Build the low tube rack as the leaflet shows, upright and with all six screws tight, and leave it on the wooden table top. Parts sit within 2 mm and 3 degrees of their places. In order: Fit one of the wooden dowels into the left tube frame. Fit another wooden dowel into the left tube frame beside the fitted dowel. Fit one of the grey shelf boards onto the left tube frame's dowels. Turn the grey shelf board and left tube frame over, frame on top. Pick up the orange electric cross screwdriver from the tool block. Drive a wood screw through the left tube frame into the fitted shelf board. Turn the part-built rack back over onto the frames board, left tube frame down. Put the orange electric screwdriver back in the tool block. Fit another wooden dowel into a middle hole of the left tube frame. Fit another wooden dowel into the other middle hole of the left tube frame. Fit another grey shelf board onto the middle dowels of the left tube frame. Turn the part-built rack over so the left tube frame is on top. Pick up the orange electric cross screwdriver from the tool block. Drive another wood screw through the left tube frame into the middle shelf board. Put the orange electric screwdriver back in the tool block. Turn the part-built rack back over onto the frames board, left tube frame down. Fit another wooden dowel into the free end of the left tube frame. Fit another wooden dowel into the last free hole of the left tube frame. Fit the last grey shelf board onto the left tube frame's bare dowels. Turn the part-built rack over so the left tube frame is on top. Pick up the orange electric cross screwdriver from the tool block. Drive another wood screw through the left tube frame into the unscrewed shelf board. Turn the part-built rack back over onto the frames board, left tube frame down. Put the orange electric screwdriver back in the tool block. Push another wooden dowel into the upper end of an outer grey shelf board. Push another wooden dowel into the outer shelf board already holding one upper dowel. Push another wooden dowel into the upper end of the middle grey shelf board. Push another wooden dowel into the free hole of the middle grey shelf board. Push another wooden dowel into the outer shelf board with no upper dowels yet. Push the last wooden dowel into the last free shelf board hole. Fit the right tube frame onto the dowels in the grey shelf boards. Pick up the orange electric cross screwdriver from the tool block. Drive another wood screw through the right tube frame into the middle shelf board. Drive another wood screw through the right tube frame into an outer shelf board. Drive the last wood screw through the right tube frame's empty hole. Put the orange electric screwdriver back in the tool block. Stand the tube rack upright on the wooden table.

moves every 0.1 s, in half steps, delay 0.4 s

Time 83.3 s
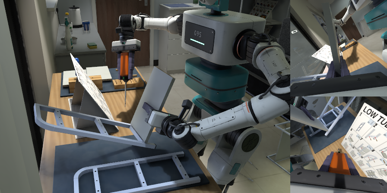C525 R477613542498587451409519536042e492568644 L501614479456510589581548534012e592568406

R458436529510452532500 L478468500471488558500
R460432507521452528500 L477472504469488555500
R463430491528452524500 L474474507469484555500
R466428473535454519500e382494390 L474476509467482555500e502516502
R469426462538456515500e388466369 L475480514466482553500e501528504
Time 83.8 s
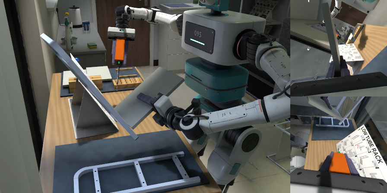C525 R467599557495580441401489493042e511561660 L496605476441503581539589525012e601570406

R471424450542456514500e409430357 L475484516463480548500e502540509
R474424442543458512500e437400356 L477488516461476544500e506544511
R475424440541460512500e467384362 L476488518461476544500e505558517
R476430443539464511500e496382371 L478494522458476541500
R480446456529474509500e514400403 L478498522457472535500
